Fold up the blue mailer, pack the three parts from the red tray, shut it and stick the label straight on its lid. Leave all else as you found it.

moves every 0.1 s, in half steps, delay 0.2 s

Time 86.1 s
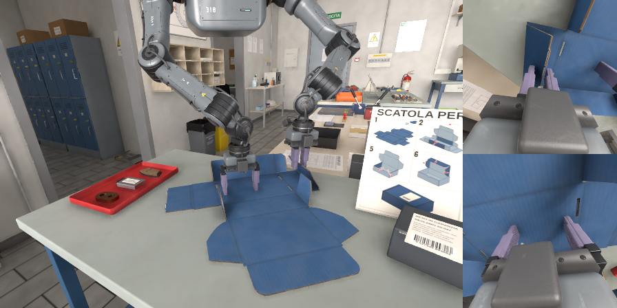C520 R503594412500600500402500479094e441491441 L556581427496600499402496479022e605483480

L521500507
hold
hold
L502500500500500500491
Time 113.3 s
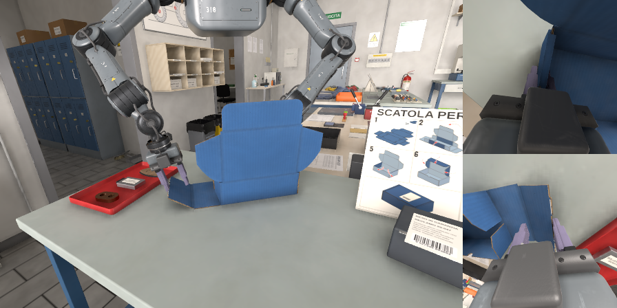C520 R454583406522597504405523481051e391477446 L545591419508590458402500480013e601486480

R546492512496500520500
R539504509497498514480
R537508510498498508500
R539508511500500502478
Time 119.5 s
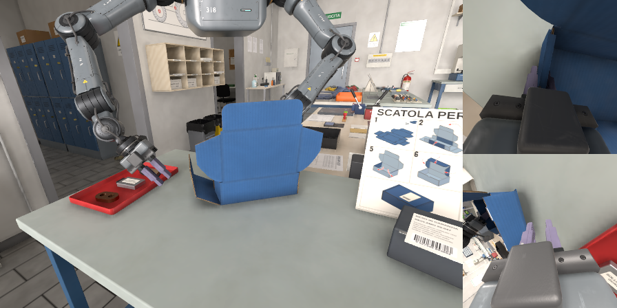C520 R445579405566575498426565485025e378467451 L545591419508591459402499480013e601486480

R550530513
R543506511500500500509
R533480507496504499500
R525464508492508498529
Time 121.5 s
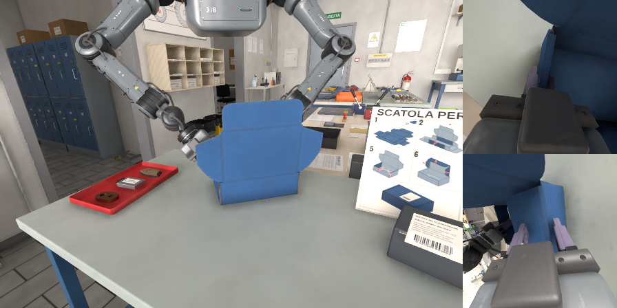C520 R488573412563574478423561484054e386479454 L545591419508591459402500480013e601486480

R509522496494500538500
R507526495492500535500
R506532493491500533500
R506534493491502531500
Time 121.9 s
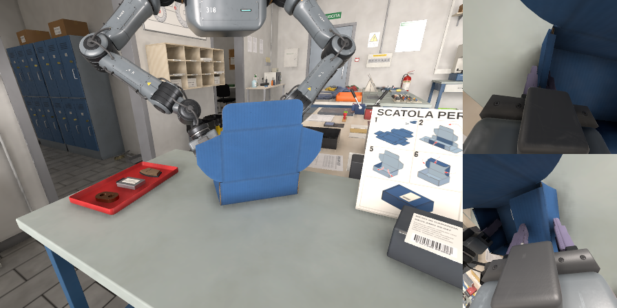C520 R489576411542587474409538481054e393482449 L545591419508591459402500479013e601486480

R503534497490502526500
R501536496489500522491
R497538495489500520500e539512490
R492536492488502516479e533506489
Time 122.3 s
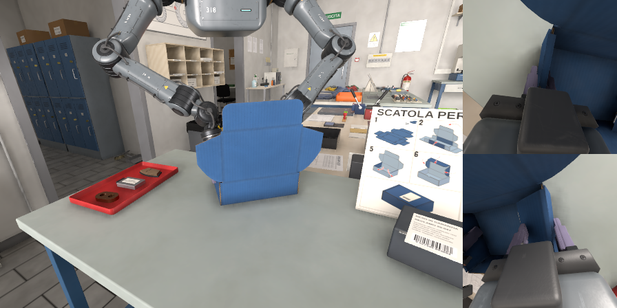C520 R490582409521592467403515480054e404486447 L545591419508591459402500479013e601486480

R486528491492502510500
R493520496495500505490
R488510497493500503483 L502518502494500501500
R480506496494500501490
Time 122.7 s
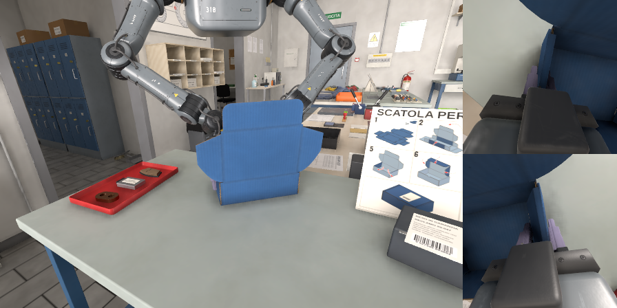C520 R488589407509591460402501480034e410488445 L545591419509591459402500479013e601486480

R480504496495502503490
R486502497499502506490
R488502497499502506490
R492502498499502506477
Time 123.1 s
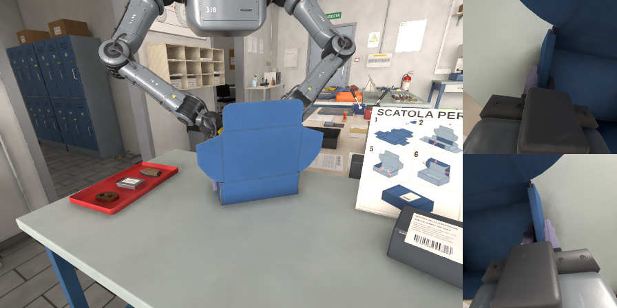C520 R486589407512590457402503479021e408487445 L546591419508591459402499479013e601486480

hold
R496502499
hold
hold
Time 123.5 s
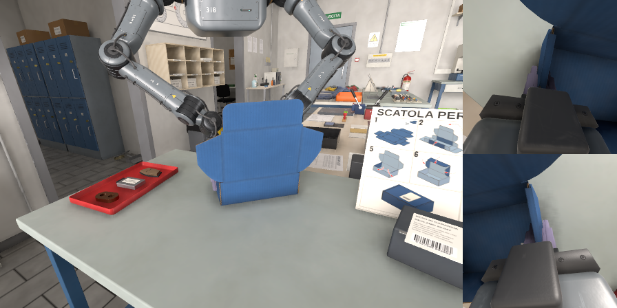C520 R485589407509590457402500480013e408487445 L545591419508591459402499479013e601486480

R496510499500502500507
R496518499
R496526501
R496532501
R496536501500500500507
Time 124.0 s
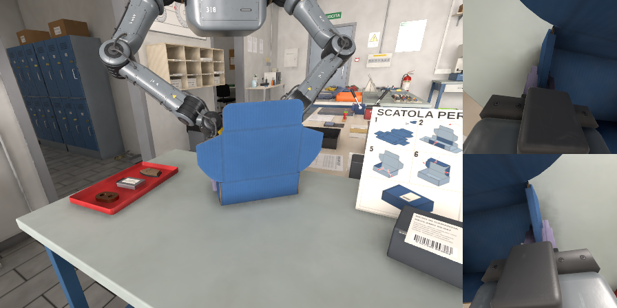C520 R485589406509590457402500480013e408487445 L545591419508591459402499479013e601486480

R496530501
R496530501500502500507
R496530501
hold
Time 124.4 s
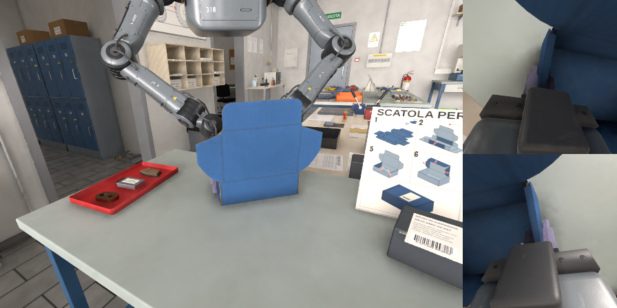C520 R485591406509590458402500479014e409488445 L545591419508591459402500479013e601486480

hold
hold
R496514499496500499490 L500508502
R496504499496500499522 L500500502494502499523
R496500499 L500500500
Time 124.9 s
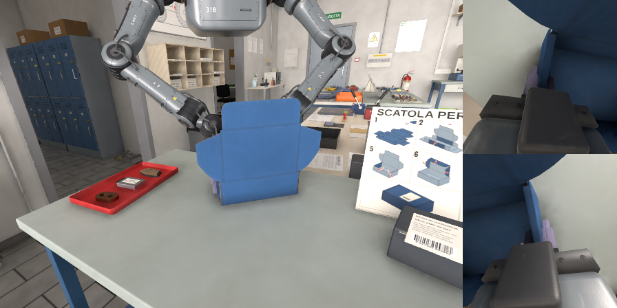C520 R485591407509591459402500480014e410488446 L545591419508591459402500479013e601486480

L500500500
L500500500496502501500
hold
hold
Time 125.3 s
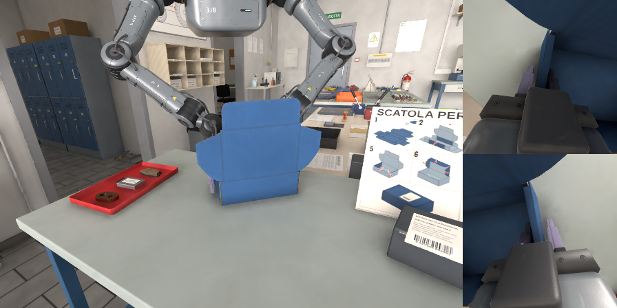C520 R485591406509590458402500480035e409488446 L545591419509590458402500479034e601486480

hold
hold
R495470515506500501504e482490500 L498470518508502502504e519490506
R491436531514500503500e464488506 L493436531516502503500e533484516
R494426536516500503500e466494515 L491426533515500505500e530490523
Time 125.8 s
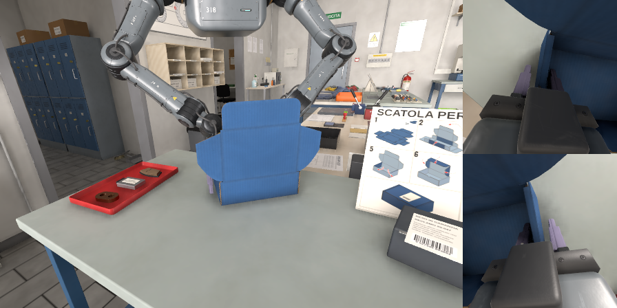C520 R485591406509590457402500480036e409488446 L545591419508590457402499480036e601486480

R492434537516500503500e479504522 L492434537516500503500e517500524
R491438539518500504500e488510526 L491438539516500503500e507506522
R486444538516498503505 L492442537516500503500e500510518
R456464541513486505500 L507460532512500503500
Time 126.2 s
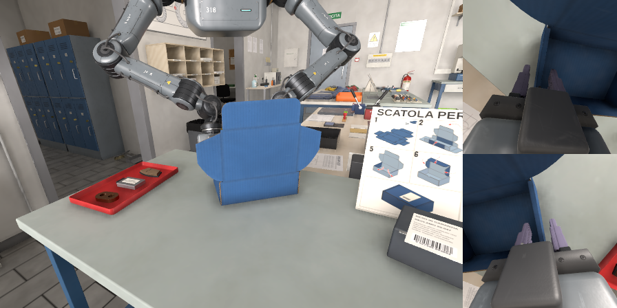C520 R484576414506594467402500480040e402487449 L544576426506594468402499480040e607484485

R420488546511474506504 L520482529508500502500
R403500548509468506500 L522494529508500502500
R403500548509466506505 L521492527508498502500
R406500547509468506500 L525492526508500500500
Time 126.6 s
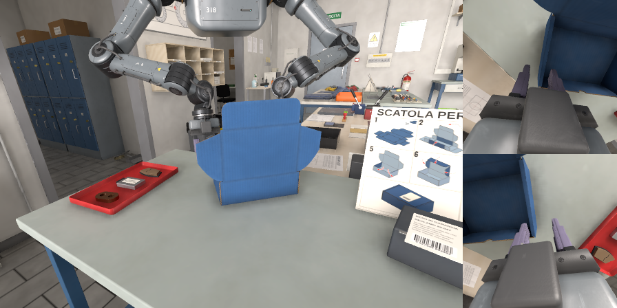C520 R474568423506597477405499470049e394485453 L546567434504597476402499481040e609484489

R406502547509468506504 L525492526508500502500
R404500546509466506500 L525494528506500501500
R405500549509466506504 L525494526506500501500
R406500547507468506500 L525494526506500501500
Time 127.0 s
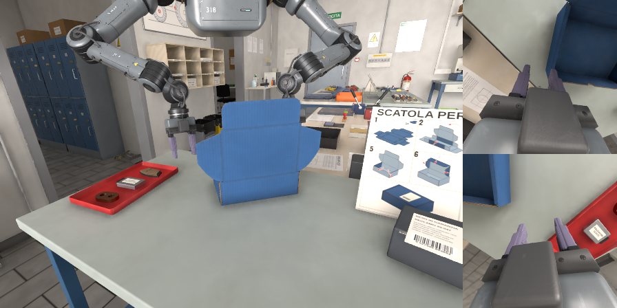C520 R453568433506599485415497447058e377472458 L551566440503598481402499480040e613483492

R406500547507468506505 L525492526508500502500
R404500546509468506500 L525494528508500502500
R404500546509468506504 L525494526506500501500
R404500546507468506500 L525492526506500499500
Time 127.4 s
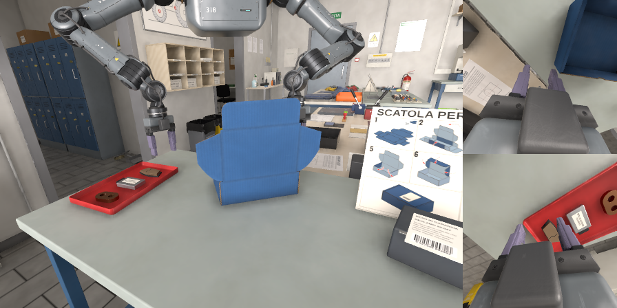C520 R431568444504600492432497427067e365457464 L556564446501599486402499480040e617480496

R410500544507470506500 L523492524506500499500
R445498527505480503500 L513496515504500501500
R484500509
hold
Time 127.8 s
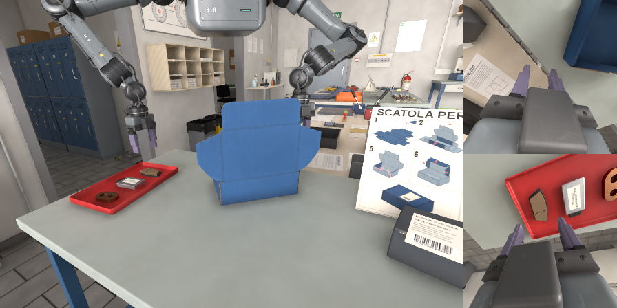C520 R411568454501600499452499413071e358443469 L561562451501600490402499480040e621477499

hold
hold
hold
R500500498 L500500498
R500500498
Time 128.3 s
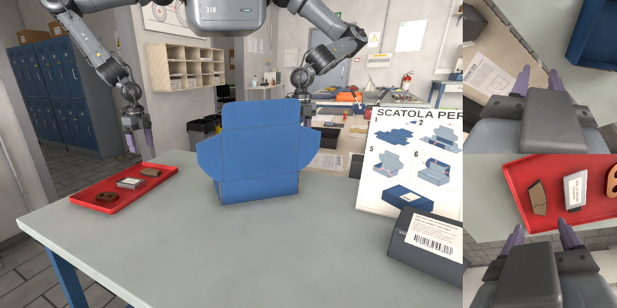C520 R409568455501600500454500411071e358442470 L562562452501600491402499480040e622476500

R500500498 L500500498
hold
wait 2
R511526494500500502497
R521552490500500500495
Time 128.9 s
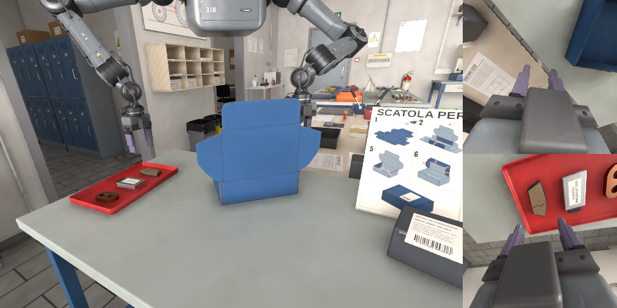C520 R409568455501600500454500411071e358442470 L562562452501600491402499480040e622476499

R527560490
R523560489e526556485
R514568493
R507572495
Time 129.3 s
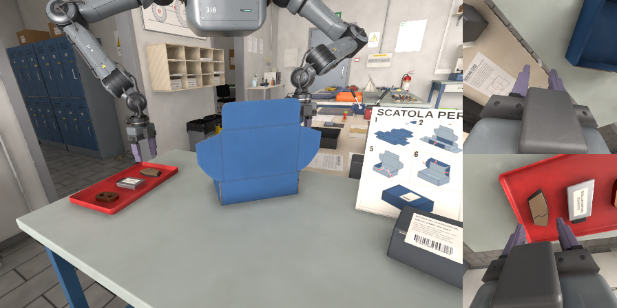C520 R413578453501600500454500411066e361451468 L562562452501600491402499480040e622476499

R500556502
R498534502
R498516500
hold
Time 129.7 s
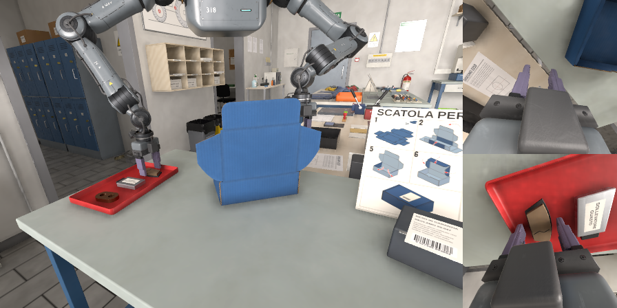C520 R414592452500600500454500411066e366462467 L562562452501600491402499480040e622476499

hold
R500500500500500502460
R500500500500500502460
R500500500500500500460
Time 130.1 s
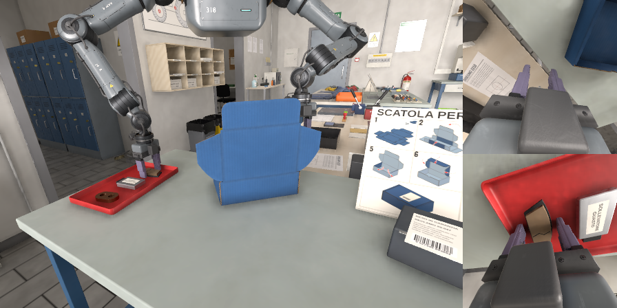C520 R414593452500600500454500411066e367463467 L562562452501600491402499480040e622476499

hold
R500500500500500500460
R500500500500500500490
R500500500500500500490
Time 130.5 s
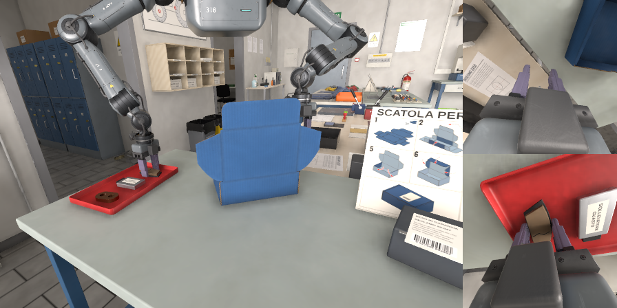C520 R414593452500600500454500411047e367464467 L562562452501600491402499480040e622476499

R500500500500500500490
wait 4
R500464500
R502428498
R511424494500504500500
R526438493500506500500
R535446491500506500500
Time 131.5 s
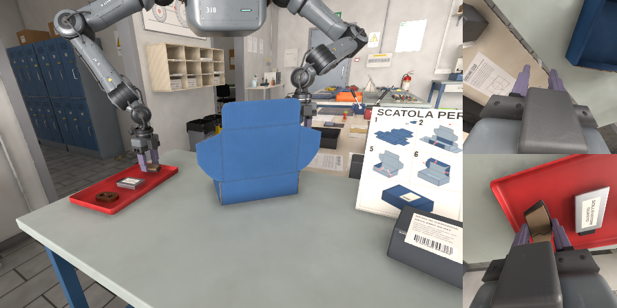C520 R414585452500600500454500411047e364458467 L562562452501600491402499480040e622476499

R538450488500508500500
R561466483500514500500
R589486477500520500500
R604496474500522500500e558572460
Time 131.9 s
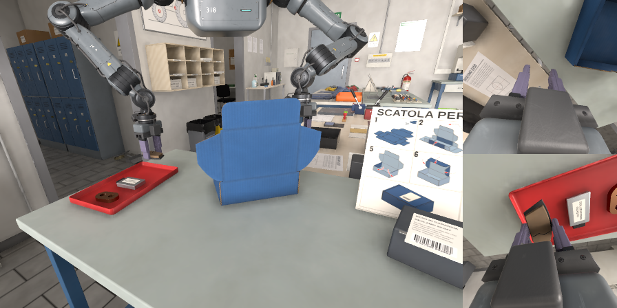C520 R421572451500600499450499414047e363454466 L562562452501600491402499480040e622476499

R605496472500522500500
R603494471500522500500
R602494473500522500500
R602496473500522500500
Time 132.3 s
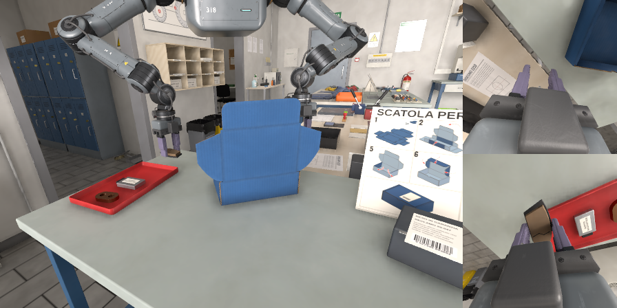C520 R442570445500600499437499423047e374468458 L562562452501600491402499480040e622476499

R603494471500522500500
R604494474500522500500e599536450
R604494474500522500500e601512434
R603494471500522500500e602494426
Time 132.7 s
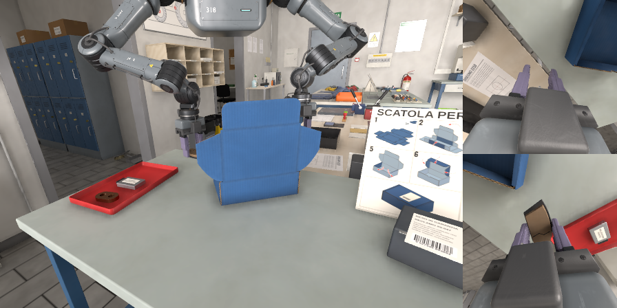C520 R464569439500600499424500435047e393482450 L562562452501600491402499480040e622476499

R600494473500522500500e604484429
R600494473500520500500e606476437
R600494473500522500500e604478453 L500498500
R602492473500522498500e604490476
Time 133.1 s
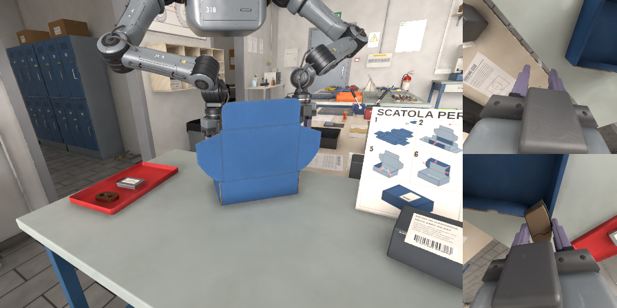C520 R487568433500600499414499448047e416482435 L562562452501600491402499480040e622476499

R602494473500522498500e600498491
R602494473500522500500
R600496473500522500500
R596514474500520500500
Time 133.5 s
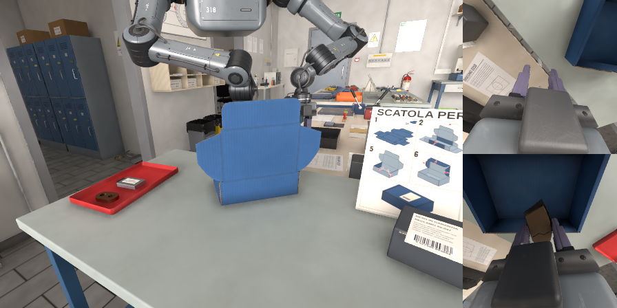C520 R510567427500600500407500463047e439479429 L562562452501600491402499480040e622476499

R582536479498516500500
R548556488498510498500
R515572497
R496580499
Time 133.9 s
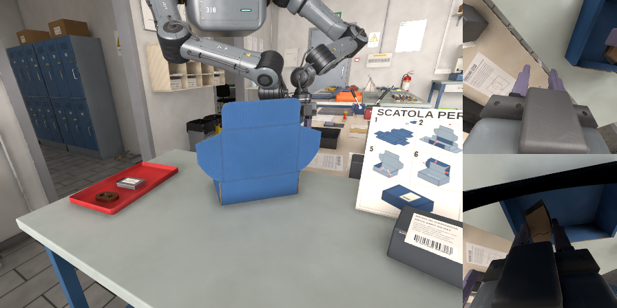C520 R531571421499600500402499478047e462478432 L562562452501600491402499480040e622476499

R498576502
R498558500
R498536500
R498520500
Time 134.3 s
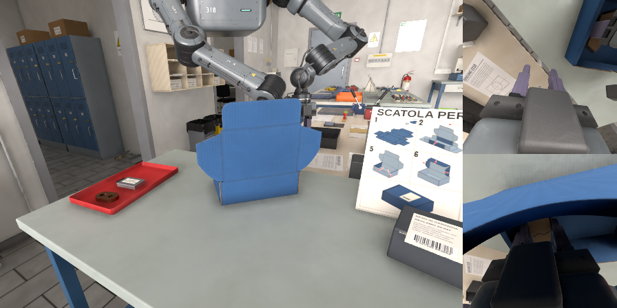C520 R532587421500600500402500480047e470481439 L562562452501600491402499480040e622476499

R500510500500500500510
R500504500500500500508
hold
hold
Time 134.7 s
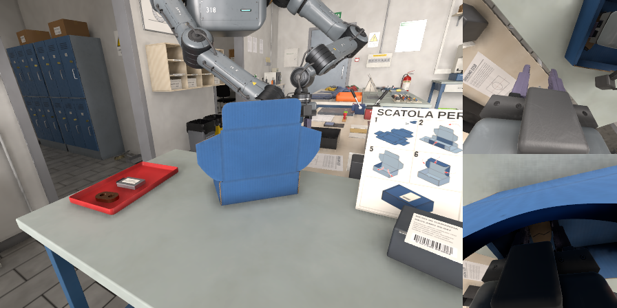C520 R532593421500600500402500480047e474482442 L562562452501600491402499480040e622476499

hold
hold
hold
hold
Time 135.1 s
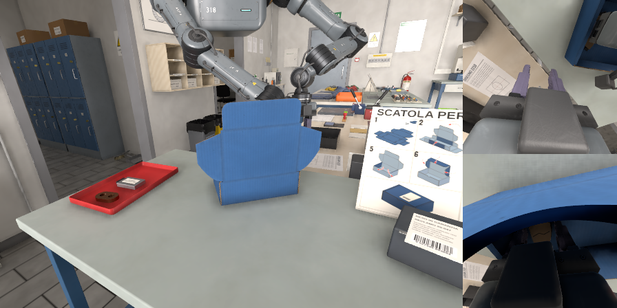C520 R532593421500600500402500480055e474482442 L562562452501600491402499480040e622476499

R500458500
R500416502
R496398501
R490404510500498502503e458484466
R457440511500490502500
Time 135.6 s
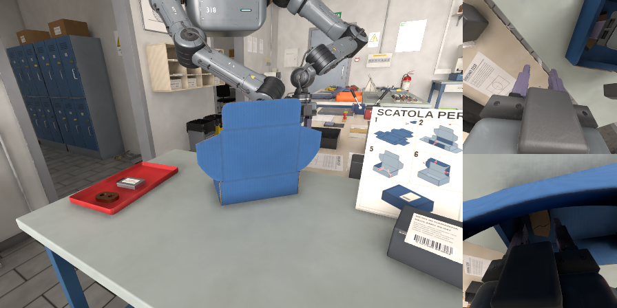C520 R532584421500600500402500480055e467481438 L562562452501600491402499480040e622476499

R417478506502482500504
R394498507502480500500
R394498509502478500500
R398498508500478500500
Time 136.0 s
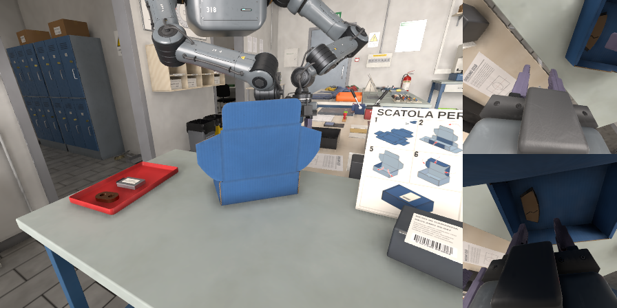C520 R523570423500600499404500473059e452480431 L563562452501600491402499480040e622476499

R398498506500480502504e401488495
R396500506502480502500e404482497
R399498504502478500500e403480503
R398498508500478500500e403478511
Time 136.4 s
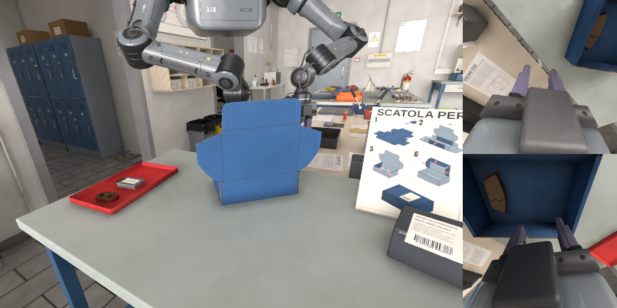C520 R500570425500600499409500458063e429480430 L562562452501600491402499480040e622476499

R398498508500478500504e404474516
R398500508502480500500e407470521
R398500506500480500500e410466525
R398498506500478500500
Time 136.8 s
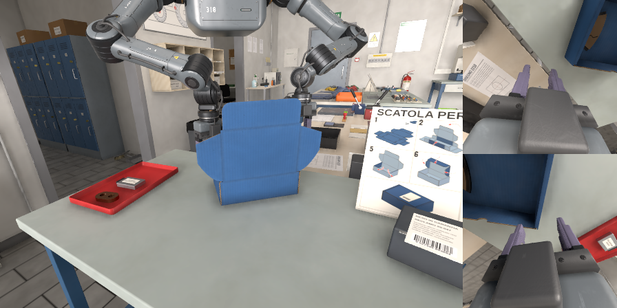C520 R477569426500600499418500443067e408475432 L562562452501600491402499480040e622476499

R398498506500478500504
R398498506500480500500
R398498506500480500500
R398498506500478500500
